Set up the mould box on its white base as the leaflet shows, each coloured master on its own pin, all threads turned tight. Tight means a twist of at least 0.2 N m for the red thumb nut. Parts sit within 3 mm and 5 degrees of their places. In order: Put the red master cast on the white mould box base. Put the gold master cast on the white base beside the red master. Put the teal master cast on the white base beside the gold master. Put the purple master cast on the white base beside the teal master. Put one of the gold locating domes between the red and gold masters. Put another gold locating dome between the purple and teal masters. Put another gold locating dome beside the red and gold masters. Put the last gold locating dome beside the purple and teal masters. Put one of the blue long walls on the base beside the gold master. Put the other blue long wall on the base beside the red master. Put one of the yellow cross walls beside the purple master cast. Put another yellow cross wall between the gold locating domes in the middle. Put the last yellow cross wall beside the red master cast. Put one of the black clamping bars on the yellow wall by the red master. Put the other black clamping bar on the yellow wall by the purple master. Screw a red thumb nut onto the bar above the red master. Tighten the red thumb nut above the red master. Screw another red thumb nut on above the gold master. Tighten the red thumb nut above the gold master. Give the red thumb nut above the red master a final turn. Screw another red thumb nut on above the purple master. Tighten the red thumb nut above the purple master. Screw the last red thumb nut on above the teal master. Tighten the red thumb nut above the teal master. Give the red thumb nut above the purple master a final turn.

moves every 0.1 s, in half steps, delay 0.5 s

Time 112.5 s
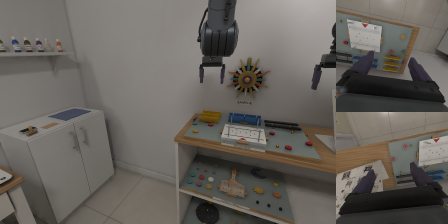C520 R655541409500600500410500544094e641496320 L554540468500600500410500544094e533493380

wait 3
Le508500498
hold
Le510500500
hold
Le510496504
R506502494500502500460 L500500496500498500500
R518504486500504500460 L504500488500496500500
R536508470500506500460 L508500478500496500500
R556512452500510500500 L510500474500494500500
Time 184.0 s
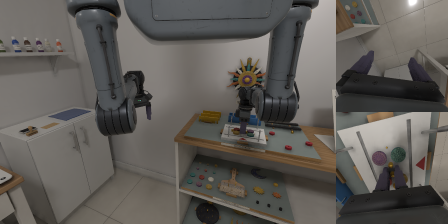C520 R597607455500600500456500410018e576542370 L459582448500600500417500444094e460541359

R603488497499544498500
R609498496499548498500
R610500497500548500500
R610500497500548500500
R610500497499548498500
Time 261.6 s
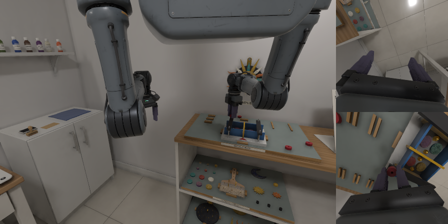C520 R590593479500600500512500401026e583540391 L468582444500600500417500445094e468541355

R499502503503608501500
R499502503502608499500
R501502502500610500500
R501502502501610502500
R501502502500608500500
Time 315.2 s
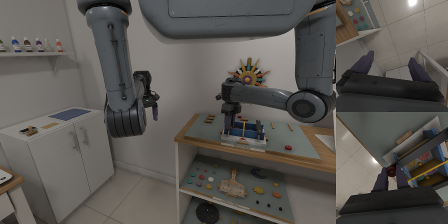C520 R574594445500600500584500554024e600540367 L468582444500600500417500445094e468541355

hold
hold
R500500500502454499500
R500500500502408499500
R499500498500394500500
R500500500500392500500
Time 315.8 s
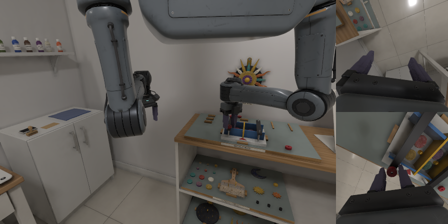C520 R574595445499600499597501525035e602540370 L468582444500600500417500445094e468541355

R500500500501392502500
R500500500501394502500
R500500500500394500500
R501500502500394500500
R500500500500392500500
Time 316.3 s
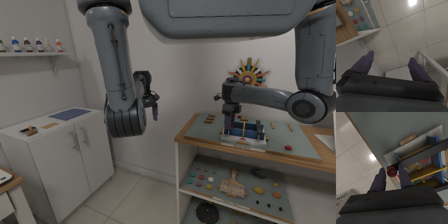C520 R574595445500600500552500585035e599540365 L468582444500600500417500445094e468541355

R499500498501392502500
R500500500501394502500
R500500500500394500500
R500500500500394500500
R500500500500394500500
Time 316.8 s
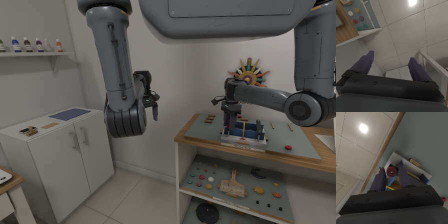C520 R574595445500600499462500593035e594541360 L468582444500600500417500445094e468541355

R500500500500394500500
R500500500501394502500
R500500500501392502500
R500500500500392500500
R501500502500394500500
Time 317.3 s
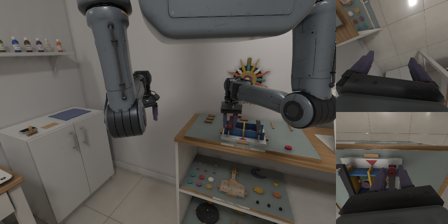C520 R574595445500600499401500515035e589540356 L468582444500600500417500445094e468541355

R500500500500394500500
R499500498500394500500
R500500500500394500500
R501500502501392502500
R501500502501394502500
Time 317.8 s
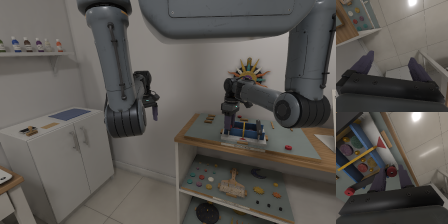C520 R574594445500600500437499422035e583540356 L468582444500600500417500445094e468541355

R500500500500394500500
R500500500500398500465
R500500500500424500500
R499500498500454500500
R500500500500478500500
